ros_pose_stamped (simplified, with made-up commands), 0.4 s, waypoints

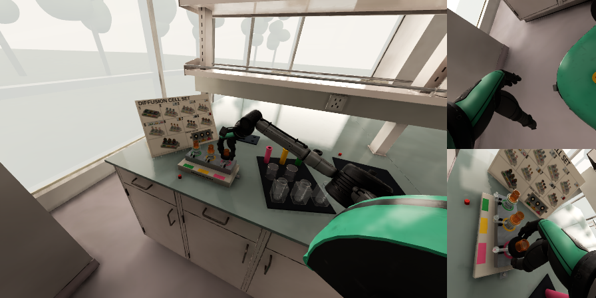R 571 -367 962, -1 -2 -100, 100 7 -1, 54, tips 15 11 124, 24 81 125, 6 81 125, -10 43 57, -22 42 52. L 131 312 419, -13 16 -98, -99 7 14, 96, tips 15 12 123, 21 -106 124, 4 -106 125, -13 -107 122, -28 -104 102. Base. Head -32 28. Camera 122 -48 1343, 70 -47 -54, -53 -85 5
right_pose: {position: {x: 0.5711, y: -0.3671, z: 0.9616}, orientation: {x: 0.683, y: 0.731, z: -0.009, w: 0.002}}
right_gripper: {position: 0.0544}
right_thumb: {thumb_x: 0.0147, thumb_y: 0.0112, thumb_z: 0.1241}
right_index: {index_x: 0.0238, index_y: 0.0806, index_z: 0.1253}
right_middle: {middle_x: 0.0064, middle_y: 0.0806, middle_z: 0.1253}
right_ring: {ring_x: -0.0101, ring_y: 0.0430, ring_z: 0.0566}
right_little: {little_x: -0.0219, little_y: 0.0417, little_z: 0.0515}
left_pose: {position: {x: 0.1310, y: 0.3124, z: 0.4187}, orientation: {x: -0.676, y: 0.730, z: 0.104, w: 0.007}}
left_gripper: {position: 0.0960}
left_thumb: {thumb_x: 0.0151, thumb_y: 0.0120, thumb_z: 0.1231}
left_index: {index_x: 0.0211, index_y: -0.1057, index_z: 0.1242}
left_middle: {middle_x: 0.0040, middle_y: -0.1062, middle_z: 0.1253}
left_ring: {ring_x: -0.0125, ring_y: -0.1069, ring_z: 0.1215}
left_little: {little_x: -0.0281, little_y: -0.1044, little_z: 0.1022}
base: {forward: 0.0000, left: 0.0000, turn_left: 0.000}
head: {pan: -0.558, tilt: 0.490}

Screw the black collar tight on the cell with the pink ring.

right_pose: {position: {x: 0.5710, y: -0.3675, z: 0.9619}, orientation: {x: 0.301, y: 0.954, z: -0.002, w: 0.000}}
right_gripper: {position: 0.0540}
right_thumb: {thumb_x: 0.0143, thumb_y: 0.0133, thumb_z: 0.1241}
right_index: {index_x: 0.0238, index_y: 0.0808, index_z: 0.1253}
right_middle: {middle_x: 0.0064, middle_y: 0.0810, middle_z: 0.1253}
right_ring: {ring_x: -0.0100, ring_y: 0.0402, ring_z: 0.0640}
right_little: {little_x: -0.0217, little_y: 0.0403, little_z: 0.0572}
left_pose: {position: {x: 0.1309, y: 0.3122, z: 0.4191}, orientation: {x: -0.676, y: 0.730, z: 0.104, w: 0.007}}
base: {forward: 0.0000, left: 0.0000, turn_left: 0.001}
head: {pan: -0.555, tilt: 0.490}
